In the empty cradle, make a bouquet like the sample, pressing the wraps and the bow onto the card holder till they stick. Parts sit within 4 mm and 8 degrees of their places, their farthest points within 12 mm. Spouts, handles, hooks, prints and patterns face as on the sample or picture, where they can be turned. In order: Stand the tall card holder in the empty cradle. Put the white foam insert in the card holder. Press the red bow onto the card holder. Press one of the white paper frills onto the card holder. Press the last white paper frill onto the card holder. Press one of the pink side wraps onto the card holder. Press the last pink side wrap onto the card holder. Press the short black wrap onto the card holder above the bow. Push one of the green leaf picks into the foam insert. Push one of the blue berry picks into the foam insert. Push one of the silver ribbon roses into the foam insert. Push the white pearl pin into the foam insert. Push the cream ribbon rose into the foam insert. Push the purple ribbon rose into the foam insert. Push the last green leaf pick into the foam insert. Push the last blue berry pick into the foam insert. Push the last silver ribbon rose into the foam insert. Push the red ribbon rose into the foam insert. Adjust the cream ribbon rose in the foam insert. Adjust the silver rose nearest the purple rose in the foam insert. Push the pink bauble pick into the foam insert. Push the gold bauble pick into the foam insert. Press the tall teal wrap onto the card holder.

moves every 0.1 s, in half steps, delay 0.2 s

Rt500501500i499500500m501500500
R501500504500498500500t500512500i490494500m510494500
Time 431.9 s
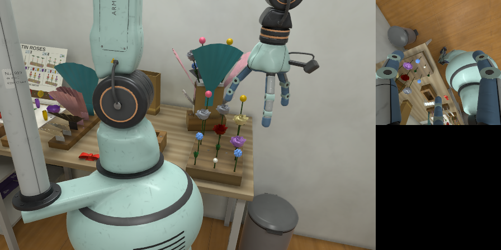C529 R550566401499600500410499456142t500418647i571541647m429541647e470470409

R503498508500492500500
R503494516499484498500t500510499i491495499m509495499
R505490528499476498500t500503500i501500500m499500500
R506488536499470498500t500507502i487493502m513493502
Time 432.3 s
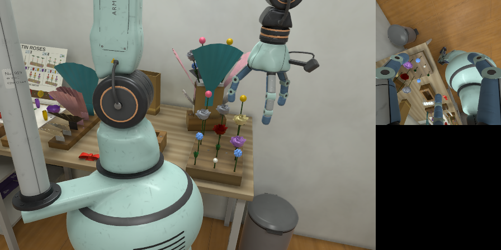C529 R551565403499600500412499452125t500429647i561535647m439535647e471470409

R505488540499464498500t500499500i497498500m503498500
R506486542499462498500t500500499i498499499m502499499
R504486545499464498500t500500499i501500499m499500499
R502486546499464498500t500516501i481489500m519489500
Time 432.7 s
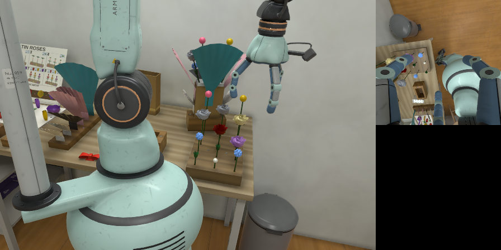C529 R552563411501600499427500432112t500433647i554531648m446531648e469470410

R501486546499462498500t500502500i498499500m502499500
R498486545499462498500i505503499m495503499
R497486547499462498500t500493499
R497486547499464498500
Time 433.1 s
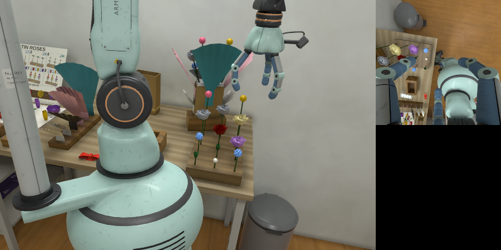C529 R552560421503600498449500414098t500439647i548528648m452528648e469470410

R495488548499464498500
R491488549499464498500
R490486552499462498500
R490486552501462497500
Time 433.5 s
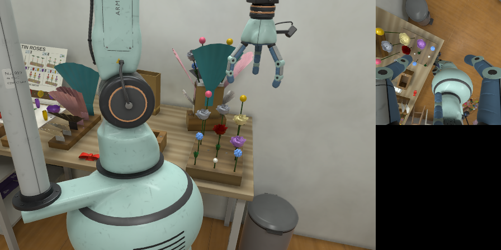C529 R551557431505600498474499403114t500435647i557533647m443533647e468470410

R487488551501464497500
R483486552499464498500
R482486554499462498500
R479486557501462497500
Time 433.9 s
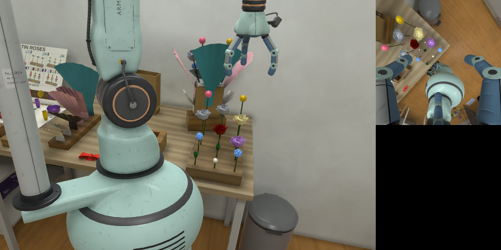C529 R549554442507600499502499400115t500435647i557533647m443533647e467470410

R475486559501462497500
R471486558501464497500
R469486559501464497500
R466486562501462497500
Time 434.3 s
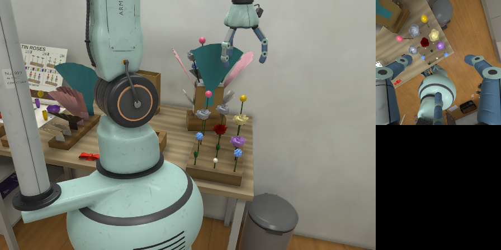C529 R544551455509600501531498405115t500435647i557533647m443533647e466470409

R461488566502462499500
R457488569502462499500
R456488569502462499500
R452488571502464499500
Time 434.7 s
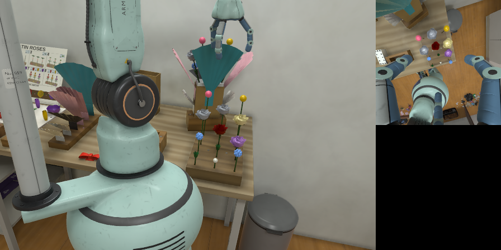C529 R536548469510599504556498417115t500435647i557533647m443533647e465470409

R450490571502464499500
R450492571502462499500
R450494573502462499500
R452496573502464499500
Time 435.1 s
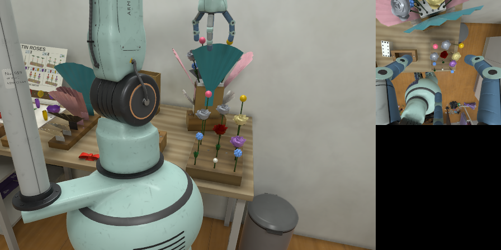C529 R525545485510599507577497437115t500435647i557533647m443533647e467470411

R454498572501464502500
R456502571501462502500
R458506571500462500500
R458508571497462499500
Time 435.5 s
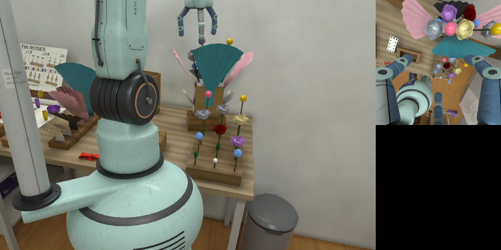C529 R515544501508599510592497461115t500435647i557533647m443533647e470471417

R459510568498464501500
R461514568500464500500
R463516567500462500500
R464518564497462499500
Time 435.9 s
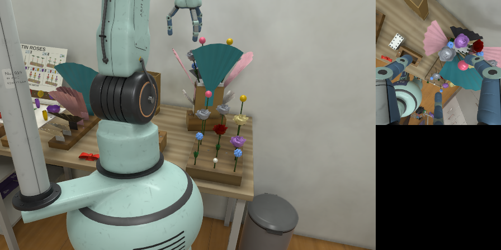C529 R506546516505599510599496488115t500435647i557533646m443533647e473474427

R464522563497462499500
R463526561497464499500
R465528560497464499500
R464530558498464501500
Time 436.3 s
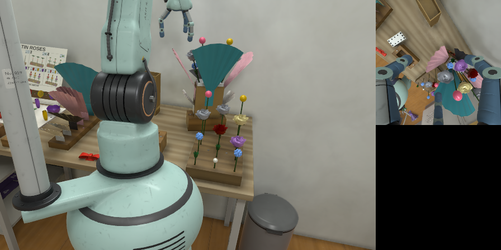C529 R498551530503600509598495518115t500435647i557533646m443533647e474479439

R464534556498462501500
R463536552497462499500
R462538550497464499500
R459542549497464499500
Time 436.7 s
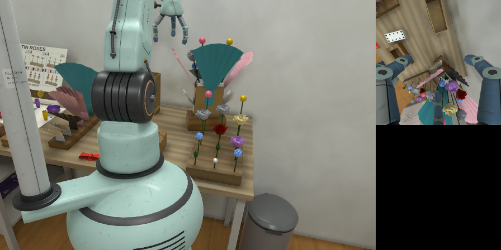C529 R490558543502600507589496545115t500435647i557533646m443533647e474487452

R459546547497464499500
R460548545498462501500
R458552545498462501500
R459554541497464499500
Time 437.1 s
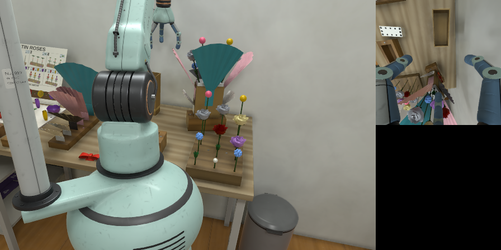C529 R481567554501600504573496568115t500435647i557533646m443533647e472496463

R458558537497464499500
R458558533498464501500
R459562530498464501500
R464558525498468501500
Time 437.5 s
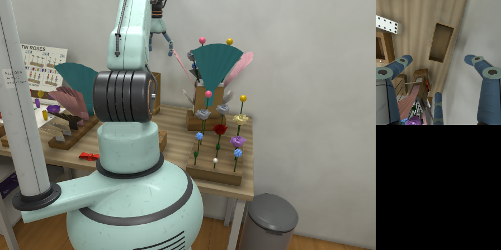C529 R471579562501600502551498586115t500435647i557533646m443533647e469508473

R472552518498476501500
R481540513500484500500
R488530508500490500500
R495516504500494500500
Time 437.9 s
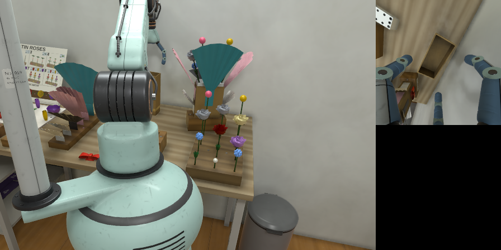C529 R464592567500600500532500595115t500435647i557533646m443533647e467519480

hold
hold
hold
R500502500
R498504501
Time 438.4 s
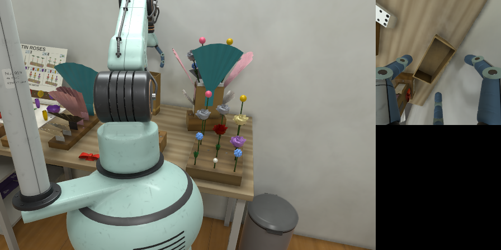C529 R463595568500600500528500596115t500435647i557533646m443533647e466521482

hold
hold
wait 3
R501508497t500513500i489494500m511494500
R501518497500502500500
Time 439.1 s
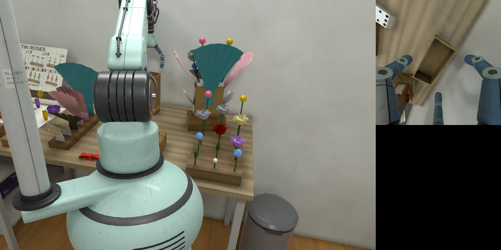C529 R463595568500600500528500596115t500435647i557533646m443533647e466522482

R503530497500504500500t500511500i489494500m511494500
R503542497498504501500i489494500m510494500
R501544497t500502500i490494500m510494500
R501540497t500503500i496497500m504497500
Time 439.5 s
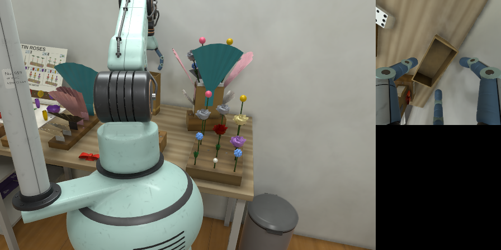C529 R463599567500600500530500596091t500447647i547527646m453527647e466522482

R500530500t500507500i497498500m504498500
R500518500t500504500i498499500
Rt500500499
R500502500t500503499i494496499m506496499
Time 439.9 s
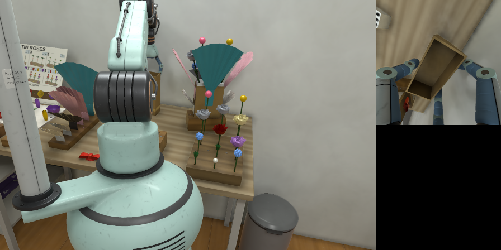C529 R464607567500600499530501595077t500450647i539523647m461523647e466524483

Rt500508499i489493498m510493498
Rt500511499i488492497m511492497
Rt500511499i492493498m508493498
Rt500515498i494492498m507491498
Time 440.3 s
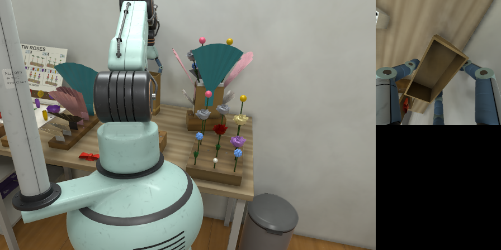C529 R464608567500600499530501595070t500451646i534521646m465521646e466524483

Rt500513499i496492499m504492499
Rt500512499i498492499m503492499
Rt500510499i500492500m501492500
Ri501493500m499493500
R500498500t500509499i502494500m498494500
R500488500
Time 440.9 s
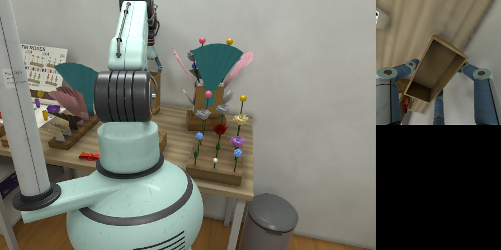C529 R464608567500600499530501595066t500451647i531520646m469520646e466524483

R500474500t500508500i501495500m498495500
R499458498
R500450494t500509499i501494499m499494499
R502452474496500499500t500511499i500493499m500493499
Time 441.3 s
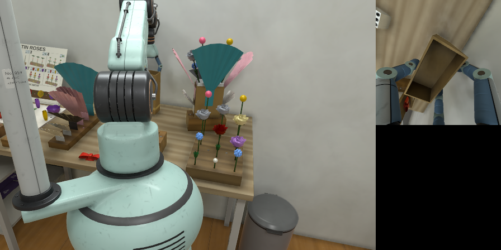C529 R464605567500600499530501595066t500450647i532520646m469520646e466523483

R502458449491500499500
R500468422489500497500i500492499m500492499
R500474403487500498500
R498478393489500497500
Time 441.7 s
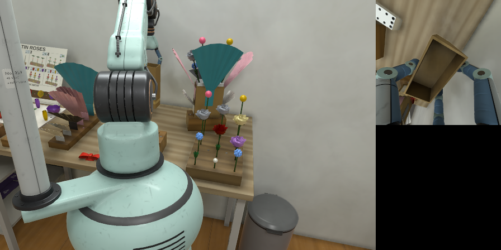C529 R464596561500600496530503595066t500450647i531520646m469520646e466515478

R498482393493498498500t500512498
R498482393495496497500
R499480389499496496500
R500478391503496497500
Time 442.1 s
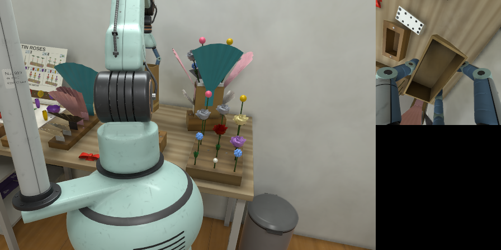C529 R464591542502600490530509595066t500450647i531519646m468519646e464497464

R502476392508494497500
R507478392509494497500
R509480392509494497500
R510488391511494496500
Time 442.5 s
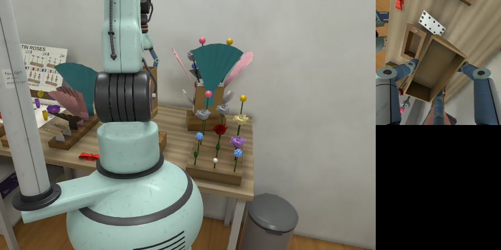C529 R464586515505600494527505596066t500450647i531519646m468519646e464482443

R510498398512494498500
R510508417510496499500
R508516442508498497500
R503520465504498499500
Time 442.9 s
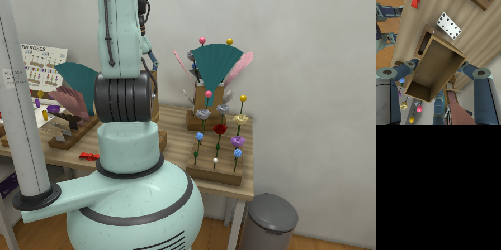C529 R466584492507600504522495597066t500450647i531519646m468519646e465472418

R502518480
R501512491
R501506497
hold
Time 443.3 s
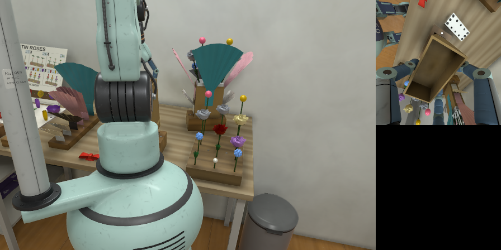C529 R467587483507599508521491597066t500450647i531519646m468519646e465471411

hold
hold
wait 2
R502506499
R502512499
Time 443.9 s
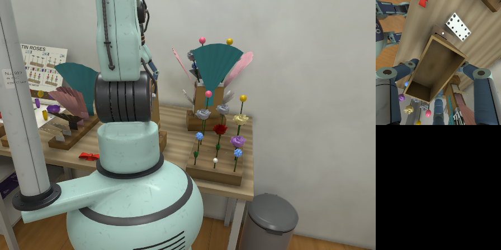C529 R467589483507599508521491597066t500450647i531519646m468519646e465471411

R502514499
R499512498
R494508494
R489502493
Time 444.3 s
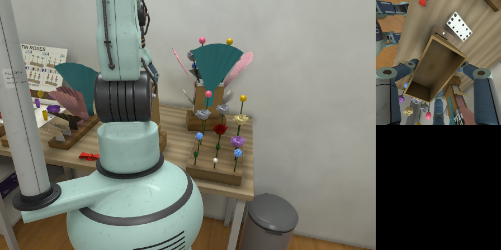C529 R468591482507599508521491597066t500450647i531519646m468519646e465471413

R491502497499500503500
R497504503496500506500
R506510513490500508500
R513516519489500510500
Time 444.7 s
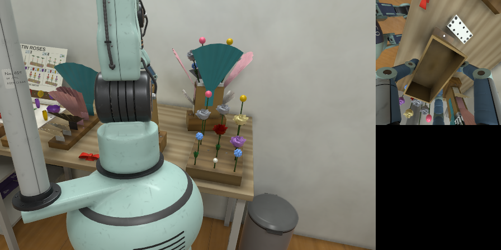C529 R466592481506600507521492598066t500450647i531519646m469519646e465471413

R514524518490500509500
R515530512
R511536507
R508538504498500501500
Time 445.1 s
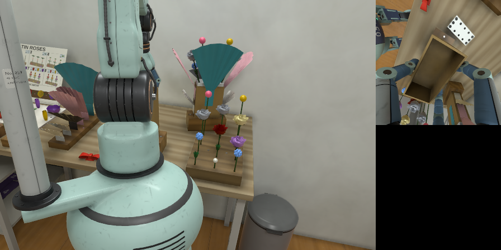C529 R468596485500600500521500598066t500450647i531519646m469519646e465473422

R505532503
R501526502
R500516500
R500508500502500499500
